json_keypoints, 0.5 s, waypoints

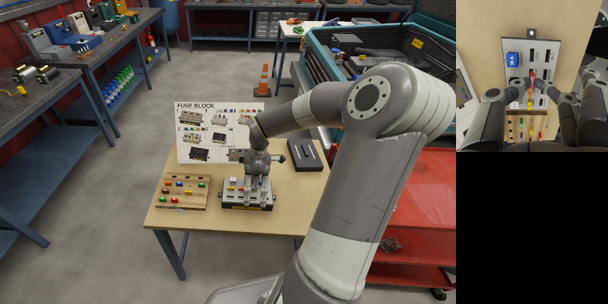R 515 -68 101, -4 1 -100, -97 26 4, 2, tips 0 -13 175, 30 97 176, 0 12 178, -30 94 176. Camera 20 140 791, 70 -14 -70, -20 -98 0
{"arm": {"points": [519.5, -68.7, 220.6, 526.0, -70.4, 100.3, 504.5, -64.7, 101.1], "thumb": [0.0, -13.0, 175.2], "index": [30.3, 97.2, 175.6], "middle": [0.0, 12.4, 177.5], "ring": [-30.3, 94.3, 176.2]}}

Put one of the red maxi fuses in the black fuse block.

{"arm": {"points": [520.6, -67.7, 207.5, 526.0, -69.1, 87.2, 506.7, -64.0, 88.0], "thumb": [0.0, 7.7, 164.4], "index": [30.3, 96.8, 175.9], "middle": [0.0, -20.2, 158.9], "ring": [-30.3, 94.1, 176.8]}}
